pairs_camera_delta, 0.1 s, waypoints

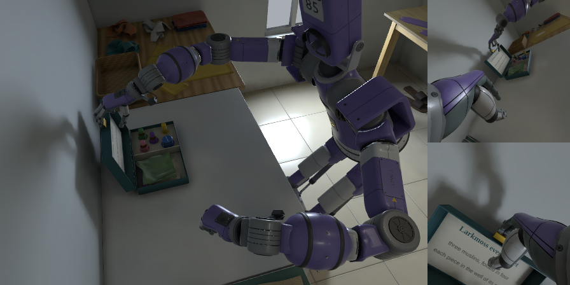R -355 -66 1120, -32 72 62, -91 -5 -41, 50, tips 15 14 125, 24 80 125, 6 79 126, -10 40 66. L 5 231 865, -15 55 82, 76 60 -26, 13, tips 15 -27 124, 15 -67 126, 6 -44 74, -10 -40 66. Base. Camera 971, -5 -69 -72

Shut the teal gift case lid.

R: position x=+9 y=-4 z=-1 rotation rx=-0.1 ry=+0.0 rz=-0.2 grip=-1 thumb thumb_x=+0 thumb_y=+0 thumb_z=+0 index index_x=+0 index_y=+0 index_z=+0 middle middle_x=+0 middle_y=-1 middle_z=+0 ring ring_x=+0 ring_y=+1 ring_z=-1 | L: position x=+0 y=+0 z=+0 rotation rx=-0.2 ry=+0.4 rz=+0.0 grip=+1 thumb thumb_x=+0 thumb_y=+0 thumb_z=-1 index index_x=-1 index_y=-2 index_z=+0 middle middle_x=+0 middle_y=+0 middle_z=-1 ring ring_x=+0 ring_y=+1 ring_z=+0 | base forward=+0 left=+0 turn_left=+0.0
